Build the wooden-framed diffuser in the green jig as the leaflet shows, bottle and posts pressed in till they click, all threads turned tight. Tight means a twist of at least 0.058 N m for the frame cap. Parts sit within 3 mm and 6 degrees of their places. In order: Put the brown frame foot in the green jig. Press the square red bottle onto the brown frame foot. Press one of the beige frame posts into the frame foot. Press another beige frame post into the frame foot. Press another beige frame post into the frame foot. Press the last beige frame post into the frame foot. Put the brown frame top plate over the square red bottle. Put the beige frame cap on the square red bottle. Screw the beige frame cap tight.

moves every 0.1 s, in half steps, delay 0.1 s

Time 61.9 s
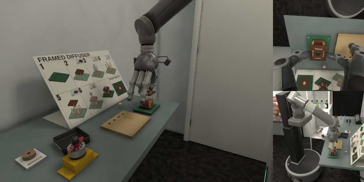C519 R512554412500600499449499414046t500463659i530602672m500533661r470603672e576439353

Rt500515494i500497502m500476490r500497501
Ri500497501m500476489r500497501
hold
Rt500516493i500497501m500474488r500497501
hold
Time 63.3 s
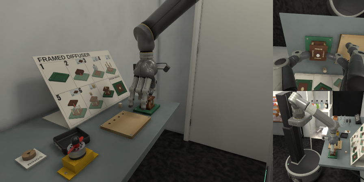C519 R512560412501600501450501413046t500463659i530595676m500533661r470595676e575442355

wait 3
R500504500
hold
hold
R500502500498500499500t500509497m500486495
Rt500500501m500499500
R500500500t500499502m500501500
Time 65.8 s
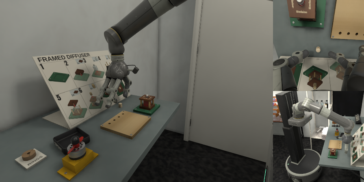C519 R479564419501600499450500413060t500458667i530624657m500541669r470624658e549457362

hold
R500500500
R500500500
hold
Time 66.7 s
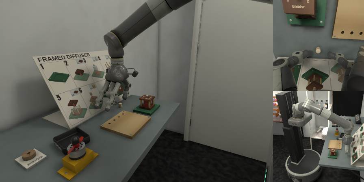C519 R479567419501600500450500413052t500460665i530625657m500535664r470625657e549458362

R497520501501500503500m500491498
R499520502t500503498e506516506
R500518500t500502500e504516506
R501516498t500503501
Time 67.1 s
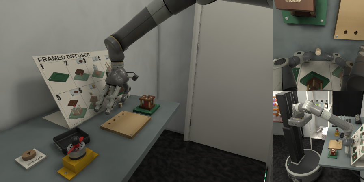C519 R478571419500600500450500413032t500470657i530625657m500525660r470625657e549461363

R500512500t500504501m500499500
R502510501
R500508500
hold
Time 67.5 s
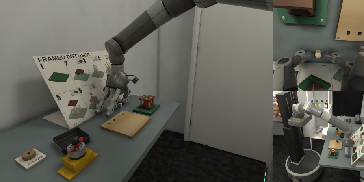C519 R478574419499600500450500413027t500473658i530625657m500524660r470625657e549463364

hold
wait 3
R503500499t500503500m500495500
hold
Rt500504500m500495500
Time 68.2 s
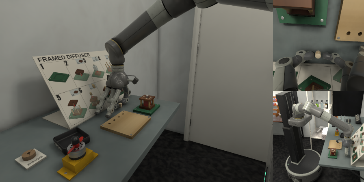C519 R479574419499600500450500413023t500475658i530625657m500521660r470625657e549463364

Rt500504500m500495500
Rm500495500
R500496500t500504500m500495500
R500484500t500502498i500499501m500496497r500499501
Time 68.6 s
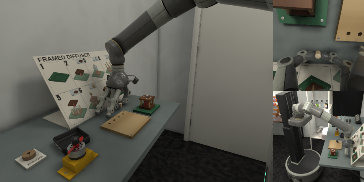C519 R479574419499600500450500413015t500478658i530625657m500516661r470625657e549463364

R503470499t500507495i500496504m500487492r500494505
R510450497500496500500t500512492i500492506m500479486r500493506
R521434495498492499500t500513492i500492507m500478486r500493506
R541432491498488499500t500514493i500492506m500477487r500492506
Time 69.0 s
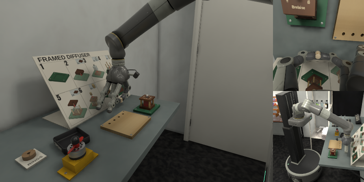C519 R480566419499600501452500412011t500480656i530619662m500515659r470620661e551458362

R563440484500486500500i500492506r500492506e560446481
R583454482500484500500i500492506r500492506e573450479
R590468481498484499500r500492505e572456477
R588484480498486499500i500501500r500492505e567466477
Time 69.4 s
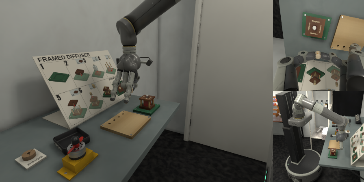C519 R495554415499600501462501407011t500480657i530607671m500514659r470610668e563446358

R579496481498486499500e558474480
R560506487498486499500r500494503e541486487
R537510492498490499500i500497502e525496494
R517508495499494497500i500495503m500477486r500495502e511502500
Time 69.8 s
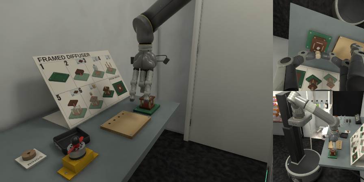C519 R510553412499600500473500404011t500480657i530608670m500514659r470602673e576440353

Ri500496502r500495502
hold
Ri500498501r500496502
Ri500496502
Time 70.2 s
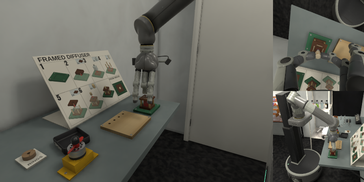C519 R512554411500600500474500403011t500480657i530603673m500514659r470597675e578440353

hold
hold
R500510500496500501500i500497501
R500520500490500503500
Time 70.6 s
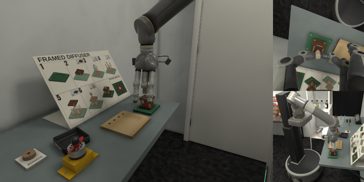C519 R512554411500600500474500403011t500480657i530599675m500514659r470594677e578440353

R500524500
R500518500i500497501
hold
R500504500500504500500
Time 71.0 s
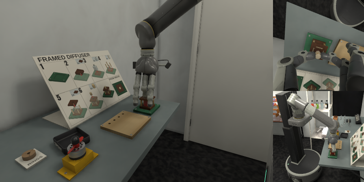C519 R512558411499600496474496403011t500480657i530596676m500514659r470594677e578444355

R500506500500520500500
R500504500500540500500
R500504500500562500500
R500506500500580500500
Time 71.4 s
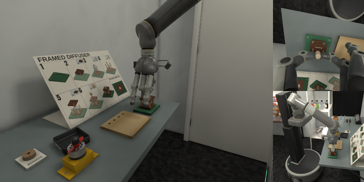C519 R512558412498600496454496411011t500480657i530595676m500514659r470594677e577443355

R499506497500590500500e462466482
R498506499500598500500e435452473
R500504500500600500500
R500504500500600500500
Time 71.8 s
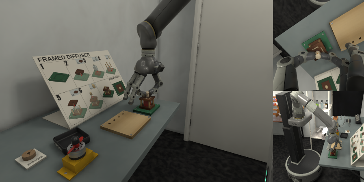C519 R511558412496600499407496463011t500480656i530595676m500514659r470594677e569436351

R502504501498602499500
R502504501500602500500
R502506501500600500500
R502504501500600500500
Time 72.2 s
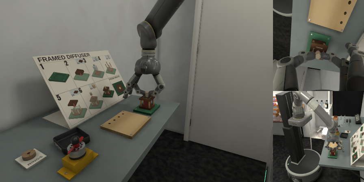C519 R511558412496600502408496539011t500480656i530595676m500514659r470594677e562431347

R502504501500602500500
R502504501500604500500
R502506501500604500500
R502506501500604500500
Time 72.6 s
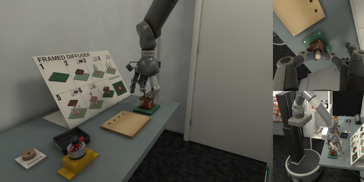C519 R511558412498600504463496593011t500480656i530595676m500514659r470594677e554428344

R503504499500606500500
R503504499500608500500
R503506499500610500500e463502491
R503506499500612500500
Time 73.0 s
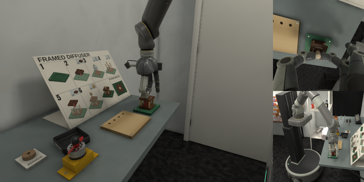C519 R512558412501600504543496590011t500480657i530595676m500514659r470594677e544427341

R503504499498612499500
R501504498499610497500
R501506498501610498500
R501506498500610500500e467508492
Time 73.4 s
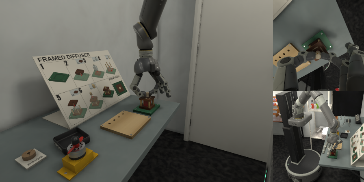C519 R512558412504600501596496527011t500480657i530595676m500514659r470594677e535428338

R501504498500608500500
R501504498500596500500
R501504498501582498500
R500504500501562498500
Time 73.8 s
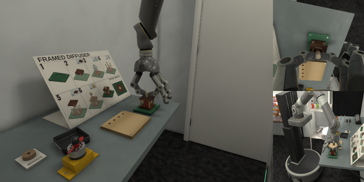C519 R512558412503600498588496452011t500480657i530595676m500514659r470594677e528429336

R500504500500544500500
R500504500500524500500
R502504501500508500500
hold
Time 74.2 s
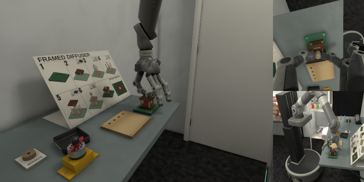C519 R512559412503600497571496430011t500480657i530595676m500514659r470594677e524430335

hold
Rt500507497m500487493
R500502500502500501500t500501500m500499500
R500500500501498503500t500498500m500501500
R501500498501492503500t500497500m500502500e514494503
R502500501501480503500t500496500m500503500
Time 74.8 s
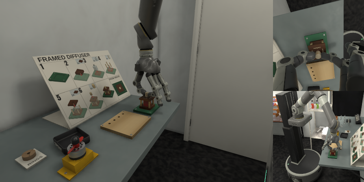C519 R512558412502600498571497430014t500479657i530595676m500516660r470594677e525430335

R502498501501464503500t500495501i500509496m500506500r500509496
R500496500501444503500i500517491r500517491
R500496500501426503500t500499500i500517490r500521487
R500498500501414503500t500501500i500516489r500519487
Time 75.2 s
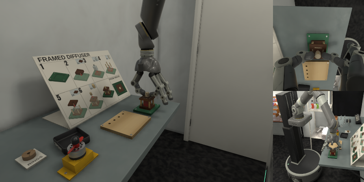C519 R512558412501600499588499453024t500474657i530603672m500521660r470603673e529428336

R501500503500404500500i500514489r500514490
R499500502500400500500i500511492r500508493e539498516
R499500502499400502500
R502498501499400502500i500503498r500504496
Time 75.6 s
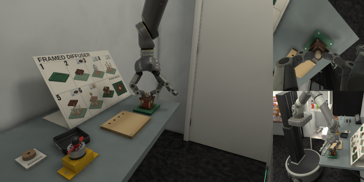C519 R512558412500600500597500523024t500475657i530622659m500522660r470622660e537427339

R500498500500400500500r500503497
R498500499500402500500r500503497
R498500499500402500500r500503497
R499500502500400500500r500503497
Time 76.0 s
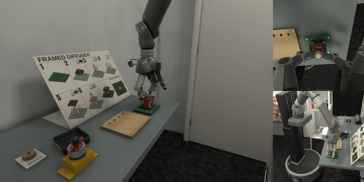C519 R512558412500600500552500585024t500475657i530624658m500522660r470619662e544427341

R500500500500400500500r500506494
R500500500500402500500e535508515
R500500500498402499500
R500500500498400499500i500501499
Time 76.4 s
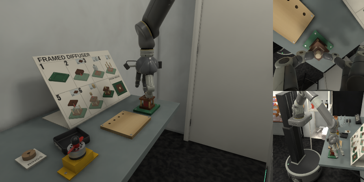C519 R512558412500600500477500597024t500475657i530624658m500522660r470618662e551428344

R498500499500400500500
R499500497500400500500
R501500498500402500500
R500502500500414500500
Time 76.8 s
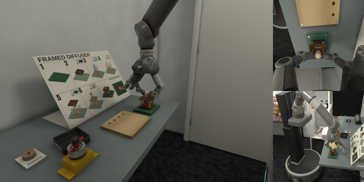C519 R512558412500600500415500553024t500475657i530623658m500522660r470619662e557430346

R500502500500428500500e524512511
R500500500500446500500
R500498500500462500500
R498500499498480499500
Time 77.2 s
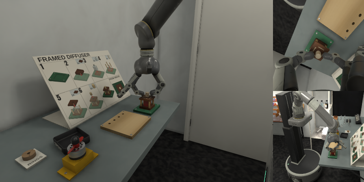C519 R512558412500600500400500498024t500475657i530623658m500522660r470619662e562432348

R498500499498494499500
hold
hold
Rt500504500m500496500
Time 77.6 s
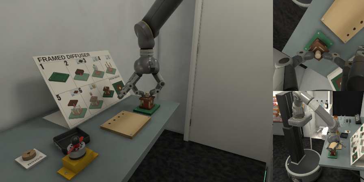C519 R511558412500600500401500489024t500475657i530623658m500522660r470619662e562433349

R498502499t500505500m500495500
hold
R500500500502500501500t500499500m500495500
R500500500m500495500
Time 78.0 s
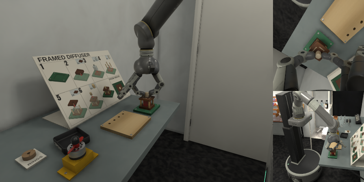C519 R511558412500600500401500489016t500479657i530623658m500518660r470619662e562433349

R500502500t500501499i500501499m500497498r500505495
Rt500507497i500498502m500491495r500502498
R500504500500502500500t500512494i500494505m500485490r500499501
R500502500500518500500t500512494i500491507m500483490r500495504
